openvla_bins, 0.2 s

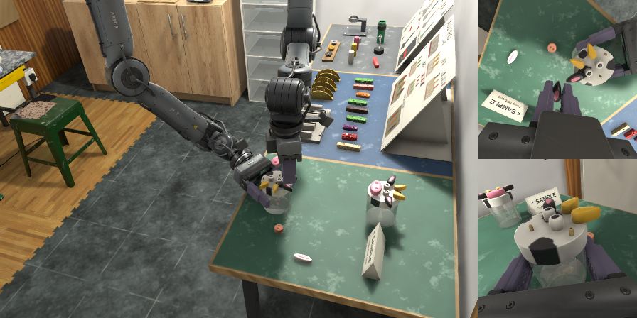R 99 90 1117, 64 60 -48, -77 45 -46, 71. L 114 37 993, 10 79 61, -5 -61 79, 15. Base. Camera 806, -9 -79 -61

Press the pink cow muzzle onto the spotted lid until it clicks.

128 128 128 128 128 128 179 104 121 157 130 147 143 0 128 128 128
